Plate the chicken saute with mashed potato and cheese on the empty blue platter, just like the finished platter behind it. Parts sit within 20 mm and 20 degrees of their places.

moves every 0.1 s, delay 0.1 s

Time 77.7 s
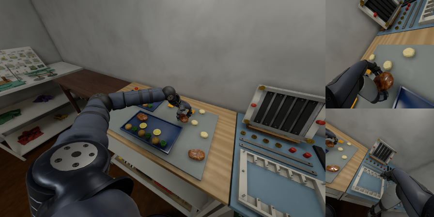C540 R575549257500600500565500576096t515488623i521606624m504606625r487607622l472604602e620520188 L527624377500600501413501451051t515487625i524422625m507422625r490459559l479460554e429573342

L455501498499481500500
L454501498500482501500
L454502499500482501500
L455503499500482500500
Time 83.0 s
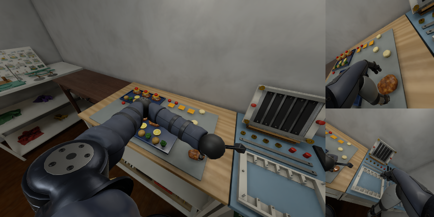C540 R575549257500600500565500576096t515488623i521606624m504606625r487607622l472604602e620520188 L543625322500600500491500400070t515496624i524411625m507411625r490460566l478461560e477580346

L499518500t500494500i500505500m500505500e502491502
L500517500t500495500i500505500m500505500e503493501
L500513500t500495500i500505500m500505500e503493501
L500509500t500496500i500505500m500505500e502495501
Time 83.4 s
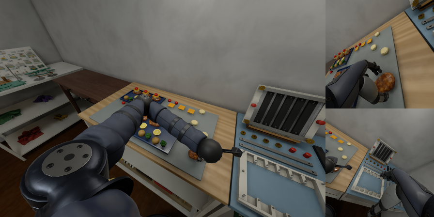C540 R575549257500600500565500576096t515488623i521606624m504606625r487607622l472604602e620520188 L543633322500600500491500400055t515488624i524418625m507418625r490460566l478461560e478576347

L500504500t500496500i500505500m500505500e502497500
Lt500498500i500501500m500501500
Lt500494500i500502500m500502499r500500498l501500498
Lr500500497
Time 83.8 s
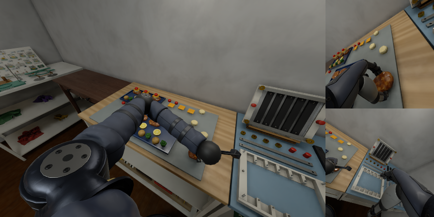C540 R575549257500600500565500576096t515488623i521606624m504606625r487607622l472604602e620520188 L543634322500600500491500400052t515487624i524421625m507421625r490460565l479461559e479575347

Lt500493500i500503500m500503500r500500497l501500497
Lr500500497
L499500500r500500497l500500498
L499494500l500500498e501490502
